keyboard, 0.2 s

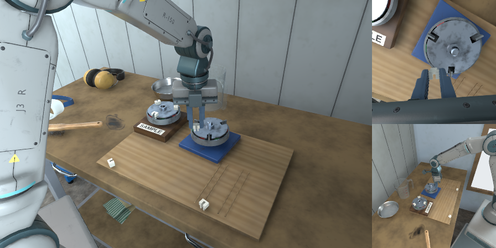R 4 401 574, -1 100 0, 100 1 -2, 17. Camera 1371, -3 57 82, 100 6 0

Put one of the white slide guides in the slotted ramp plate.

> d24 r2 s7 e4 x17
